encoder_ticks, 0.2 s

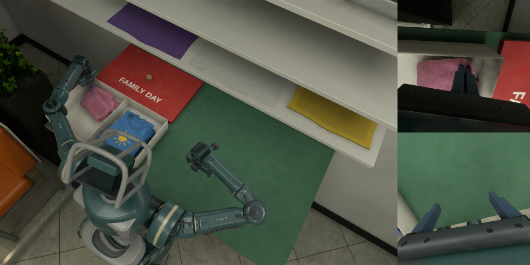R joints 104 53 -84 130 -77 95 -98, 343 -173 179, 9 3 -100, -8 -100 -3, 101. L joints 82 66 -81 49 86 -89 -118, 471 617 53, 0 1 -100, 98 -18 -1, 3. Torso joints 313. Base. Camera -132 -388 1420, 44 22 -87, 53 -85 5
3233,2652,1093,3525,1171,3131,938,101,2976,2800,1123,2601,3028,1040,703,3,313,0,0,2048

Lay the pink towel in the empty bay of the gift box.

3233,2652,1093,3525,1171,3131,938,101,2968,2794,1124,2588,3030,1048,709,3,313,0,0,2048
